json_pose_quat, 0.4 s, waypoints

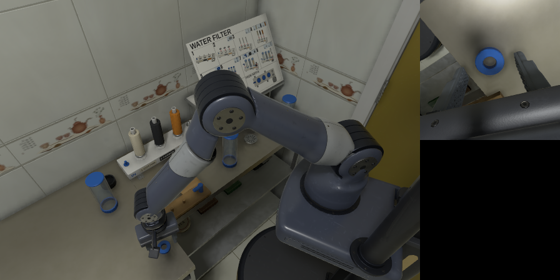R 458 308 813, 0 0 -100, 62 79 1, 65. Base. Camera 141 544 1614, 35 -62 -71, -89 -46 -3
{"arm": {"position": [0.458, 0.308, 0.813], "rotation": [0.002, 0.327, 0.945, 0.002], "gripper": 0.065}, "base": [0.000, 0.000, 0.000]}

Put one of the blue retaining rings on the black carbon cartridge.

{"arm": {"position": [0.458, 0.306, 0.793], "rotation": [0.001, 0.327, 0.945, 0.002]}}
